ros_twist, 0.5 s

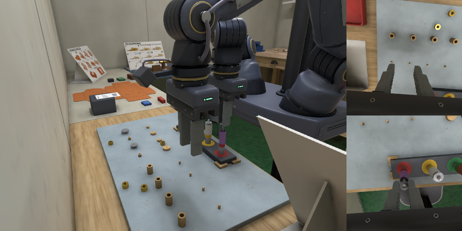R 403 136 939, 0 0 -100, 1 -100 0, 14. L 573 252 966, 0 0 -100, 0 -100 0, 34. Base. Camera 756 577 1174, -39 -85 -37, -90 43 -3

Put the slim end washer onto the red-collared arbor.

right_twist: {linear: {x: 0.001, y: 0.001, z: -0.025}, angular: {x: 0.00, y: 0.00, z: 0.00}}
right_gripper: {position: 0.000}
left_twist: {linear: {x: 0.000, y: 0.000, z: 0.000}, angular: {x: 0.00, y: 0.00, z: 0.00}}
left_gripper: {position: 0.034}
cmd_vel: {linear: {x: 0.000, y: 0.000}, angular: {z: 0.000}}
